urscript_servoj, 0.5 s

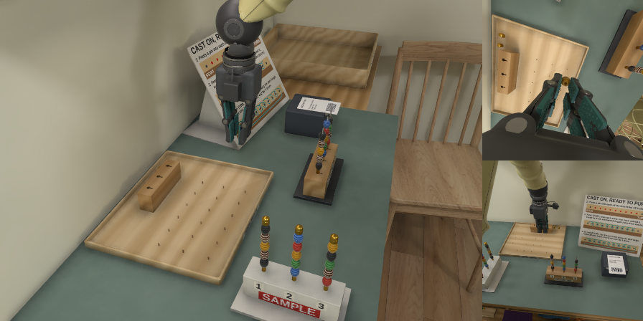R joints 141 4 7 97 -12 -44 -84, 788 -195 979, 1 0 -100, -100 -9 -1, 15. Torso joints 602. Base. Camera 454 513 1443, 35 -75 -57, -91 -42 0
servoj([2.4529, 0.0785, 0.1273, 1.6933, -0.2048, -0.7643, -1.4680])
rq_move(221)
set_torso([0.602])
set_base([0.000, 0.000, 0.0000])

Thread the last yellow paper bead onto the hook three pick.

servoj([2.6563, 0.2117, -0.0069, 1.9148, -0.2753, -0.7461, -1.5667])
rq_move(234)
set_base([0.000, 0.000, -0.0003])
